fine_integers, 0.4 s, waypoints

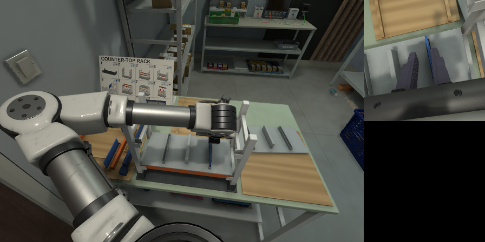R 650 -126 1006, 54 -9 -84, -18 -98 -1, 21. Base. Head -2 45. Camera 252 -3 1468, 71 -3 -70, -4 -100 0
65022,-12649,100642,29553,-2675,8855,2052,0,0,0,-402,7811

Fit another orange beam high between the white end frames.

66049,-1418,109519,29860,-2881,8930,3396,1,-18,0,-396,7835
